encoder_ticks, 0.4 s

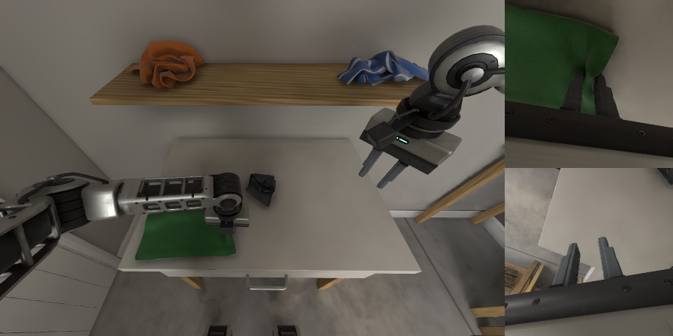R joints 126 63 -122 126 -77 81 -71, 345 -247 1061, 0 0 -100, 78 63 0, 27. L joints 55 25 -90 105 54 -88 81, 337 71 817, 0 8 -100, -1 -100 -8, 16. Torso joints 474. Base. Head 0 49. Camera 118 0 1344, 66 0 -75, 0 -100 0
3481,2762,660,3487,1174,2975,1241,27,2671,2338,1023,3239,2665,1042,2968,16,474,0,0,2048,2047,2602

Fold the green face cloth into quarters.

3481,2761,660,3486,1175,2975,1241,27,2665,2355,1023,3248,2659,1059,2960,8,474,0,0,2048,2047,2602
